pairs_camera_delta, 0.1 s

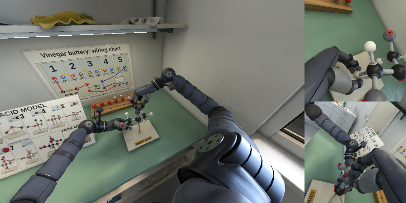R -71 32 527, -30 87 39, -91 -15 -38, 4, tips 15 37 125, 24 56 125, 6 56 125, -10 40 66, -22 39 59. L -137 155 620, 92 37 13, 2 27 -96, 16, tips 15 -32 125, 24 -62 125, 7 -64 124, -10 -42 59, -21 -41 53. Base. Head -42 38. Camera 584, 0 -78 -62

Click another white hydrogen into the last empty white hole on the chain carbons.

R: position x=+0 y=+2 z=+1 rotation rx=+0.0 ry=+0.1 rz=-0.2 grip=-1 thumb thumb_x=+0 thumb_y=+0 thumb_z=+0 index index_x=+0 index_y=+0 index_z=+0 middle middle_x=+0 middle_y=+0 middle_z=+0 ring ring_x=+0 ring_y=+0 ring_z=+0 little little_x=+0 little_y=+0 little_z=-1 | L: position x=+0 y=-4 z=-3 rotation rx=+0.0 ry=+0.2 rz=-0.2 grip=-15 thumb thumb_x=+1 thumb_y=-5 thumb_z=-1 index index_x=-1 index_y=+5 index_z=-1 middle middle_x=+0 middle_y=+0 middle_z=+0 ring ring_x=+0 ring_y=+0 ring_z=+1 little little_x=+0 little_y=+0 little_z=+0 | base forward=+0 left=+0 turn_left=+0.0 | head pan=+0.1 tilt=+0.0
